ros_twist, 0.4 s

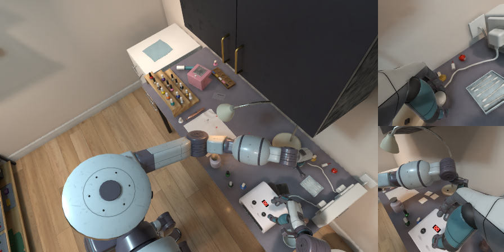R 604 -257 201, -30 50 -81, 88 46 -4, 46, tips 21 25 153, 34 91 155, 9 92 155. L 917 -145 45, 0 0 -100, -100 0 0, 33, tips 20 -31 153, 33 -85 154, 9 -85 154. Base. Camera 316 -329 1339, 17 50 -85, 83 -54 -16

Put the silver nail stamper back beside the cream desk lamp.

right_twist: {linear: {x: 0.000, y: 0.000, z: 0.000}, angular: {x: 0.00, y: 0.00, z: 0.00}}
right_gripper: {position: 0.046}
right_thumb: {thumb_x: 0.000, thumb_y: 0.000, thumb_z: 0.000}
right_index: {index_x: 0.000, index_y: 0.000, index_z: 0.000}
right_middle: {middle_x: 0.000, middle_y: 0.000, middle_z: 0.000}
left_twist: {linear: {x: 0.000, y: 0.000, z: 0.000}, angular: {x: 0.00, y: 0.00, z: 0.00}}
left_gripper: {position: 0.037}
left_thumb: {thumb_x: -0.001, thumb_y: 0.024, thumb_z: 0.004}
left_index: {index_x: 0.001, index_y: -0.015, index_z: 0.003}
left_middle: {middle_x: 0.000, middle_y: -0.012, middle_z: 0.002}
cmd_vel: {linear: {x: 0.000, y: 0.000}, angular: {z: 0.000}}
